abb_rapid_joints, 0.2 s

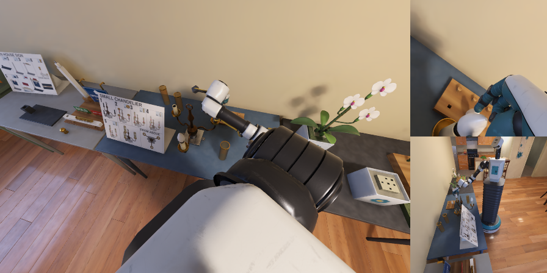R joints -4 42 111 7 -90 70, 391 -485 981, 0 0 -100, 50 -87 0, 22, tips 14 21 124, 17 72 125, 7 45 69, -10 41 62, -22 40 56. Torso joints 458. Base. Head -44 57. Camera 40 -54 1547, 39 -37 -84, -70 -72 0
MoveAbsJ [-3.7,41.5,111.0,7.0,-90.3,70.1], vmax, fine, tool0;
g_MoveTo 22.1;
Set_thumb [14.0,21.3,124.0];
Set_index [17.3,71.5,125.2];
Set_middle [6.6,45.2,69.5];
Set_ring [-9.9,41.3,62.4];
Set_little [-21.7,40.4,56.1];
Set_torso [458.2];
Set_base [0.0,0.0,0.0];
Set_head [-44.3,57.3];

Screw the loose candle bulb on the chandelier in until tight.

g_MoveTo 12.3;
Set_thumb [-3.5,28.9,124.0];
Set_index [33.2,64.4,125.2];
Set_middle [6.6,45.2,68.7];
Set_ring [-10.0,41.3,62.1];
Set_little [-21.2,40.4,55.6];
